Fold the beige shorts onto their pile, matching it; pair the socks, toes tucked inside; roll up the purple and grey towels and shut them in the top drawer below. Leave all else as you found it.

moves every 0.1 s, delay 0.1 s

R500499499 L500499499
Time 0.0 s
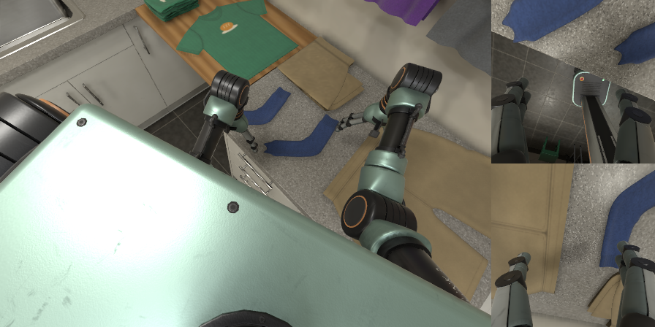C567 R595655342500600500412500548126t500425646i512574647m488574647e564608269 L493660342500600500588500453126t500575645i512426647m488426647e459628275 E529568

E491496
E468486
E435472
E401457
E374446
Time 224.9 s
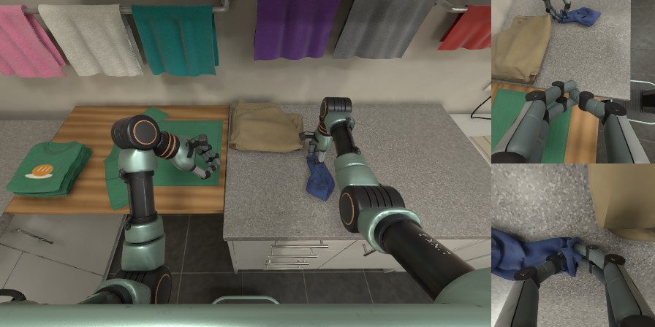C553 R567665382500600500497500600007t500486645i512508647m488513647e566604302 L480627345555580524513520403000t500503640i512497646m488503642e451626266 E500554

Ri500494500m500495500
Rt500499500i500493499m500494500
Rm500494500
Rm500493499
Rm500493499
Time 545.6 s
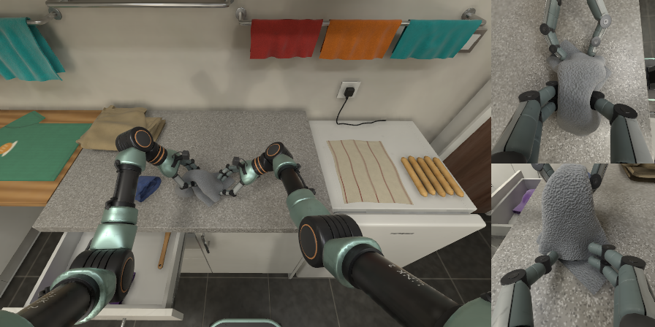C549 R483664366419559494491497600045t500469645i512531646m488531647e545609294 L458653366551585512500513401015t500521646i512489647m488489646e432619281 E500550

R516499498501502496500 L511496499
R516498498501502495500m500500499 L514497498500501499500
R515498498500502495500m500499499 L515497498
R515499498500502495500 L516498499500500499500
R516499498501502495500 L516498499
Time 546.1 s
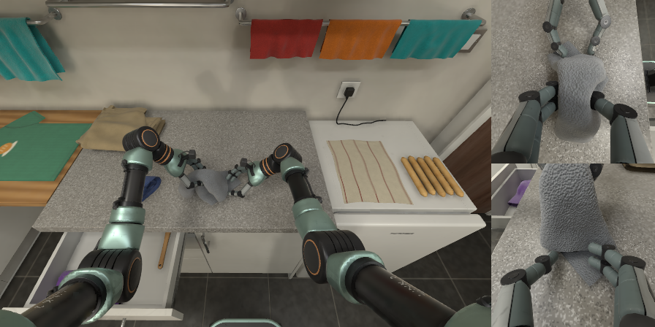C549 R491664366424565498494496600045t500469645i512531646m488531646e546613289 L465652366552584512500514401015t500521646i512489647m488489646e437619281 E500550

R516499498501502494500 L516499498
R515499499501501494500 L516499498
R515499499501501494500 L516501499
R516499499501502494500 L515502499
R515499498501502494500 L515503499
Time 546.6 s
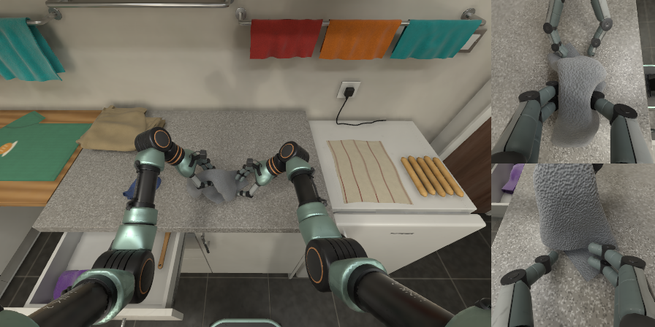C549 R499665366431573502497495600045t500469645i512531646m488530646e548616286 L473653366553584512500514401015t500521646i512489647m488489646e443620281 E500550

R515499498501502494500 L515503498
R515499498501502494500 L515504498
R515499499501502494500 L514504499
R512500499501501496500 L511504499
R508500499 L508502499
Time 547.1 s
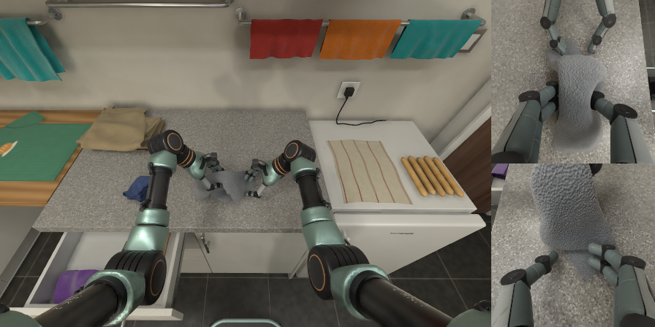C549 R506665366439579505500493600045t500469645i512531646m488530646e549618284 L480655366553584512500514401015t500521646i512489647m488489646e449620281 E500550

R504499499500500499500 L504501499
hold
hold
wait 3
R499500499 L499499499
hold
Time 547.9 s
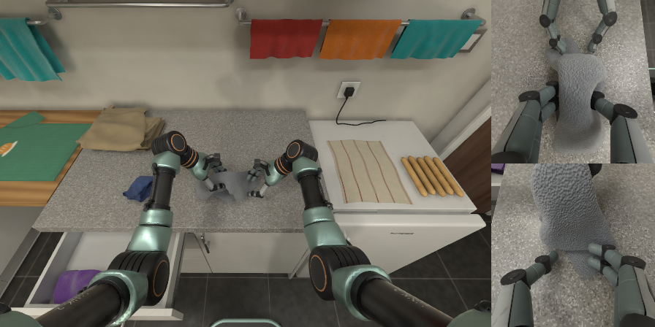C549 R507665366440580505500493600045t500469645i512531646m488530646e549618284 L481656366553584512500514401015t500521646i512489647m488489646e449620280 E500550

hold
hold
R503500499500500499500 L503499499
R507500499499500498500 L506500499
R511500499499500498500m500501501 L510501499
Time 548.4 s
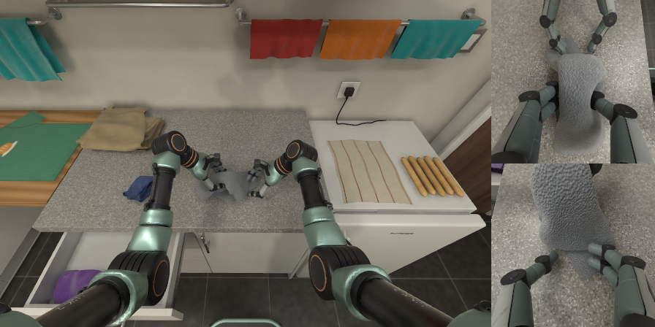C549 R508665367441580505500493600044t500469645i512531646m488530646e550618284 L482656366553584512500514401015t500521646i512489647m488489646e450620281 E500550

R514499499499500497500 L513501498
R516499499499500497500 L514502498
R516499499498501496500 L513503499
R516500499498501496500 L513504499
R515500499499500496500 L512505499
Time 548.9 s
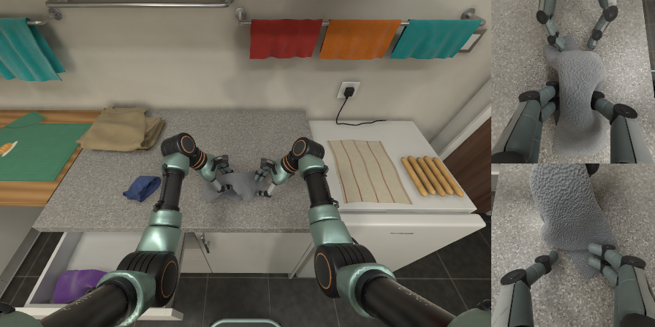C549 R517665367446584504500496600045t500469645i512531646m488531647e553618285 L489658366553584512500514401015t500521646i512489647m488489646e455619280 E500550

R515500499499500496500m500499500 L512507499499500499500
R514500498499500496500 L513507499
R514500499499500496500 L512508500498501498500
R513500499499500496500 L511509499498502498500
R509500499 L508507499498501498500
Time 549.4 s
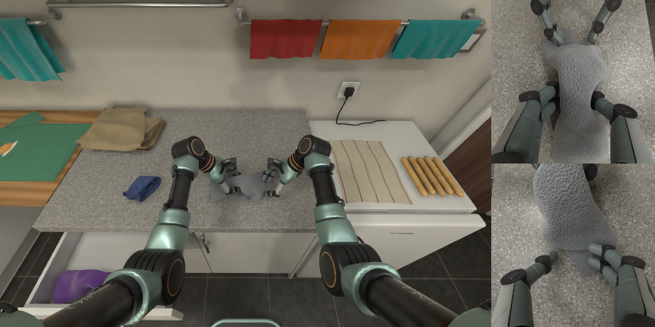C549 R523665367451587503499496600044t500469645i512531646m488530647e555618285 L494662366555583509499511401015t500521646i512489647m488489646e458618282 E500550

R506500499499500498500 L505505499
L502502499499500499500
Rm500501500
Lt500499500
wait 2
Lt500507501i500491501m500491502
Lt500520501i500474501m500474502
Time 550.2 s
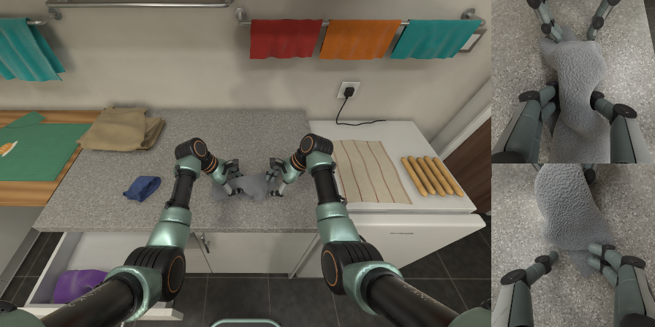C549 R525665367453588502499497600044t500469645i512531646m488530646e556617286 L496664366556582507499510400015t500521646i512489647m488489646e458618282 E500550

Rm500501500 Lt500529500i500464500m500470501
Li500470499m500470499
Lt500516498i500482498m500481498
Lt500506499
hold
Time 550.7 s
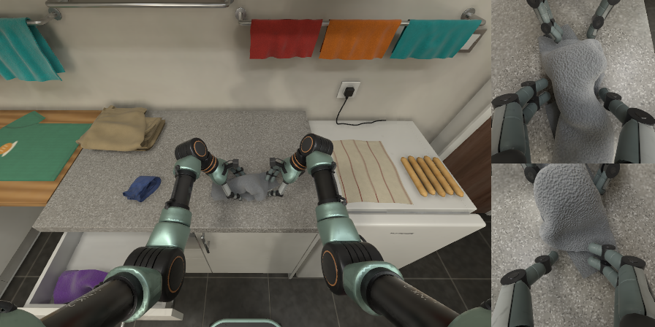C549 R525665367453588502499497600045t500469645i512531646m488530646e556617286 L496664366556582507499510400082t500551646i512451647m488452647e458618282 E500550

hold
Lt500499500
hold
Rm500501501 L501498498
hold
L500499499499500500500
hold
